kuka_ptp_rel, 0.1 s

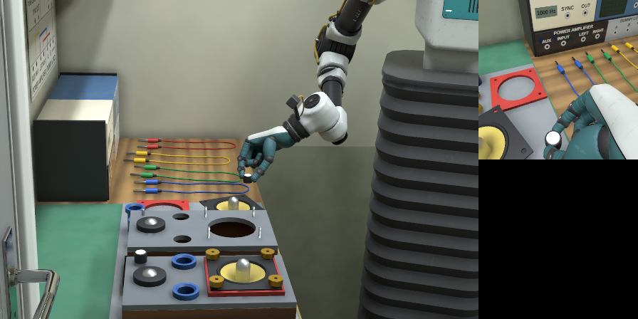R joints -48 21 116 -40 -68 154, 172 -436 87, 57 -20 -80, -33 -94 0, 6, tips 15 32 124, 15 62 125, 6 44 65, -9 41 57, -21 41 52. Torso joints 452. Base. Camera 1743 -95 697, -92 -21 -34, -24 97 4

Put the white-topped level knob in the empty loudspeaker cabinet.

PTP_REL {A1 2.03, A2 3.07, A3 1.68, A4 3.46, A5 -3.34, A6 -1.39}
GRIP(0.0)
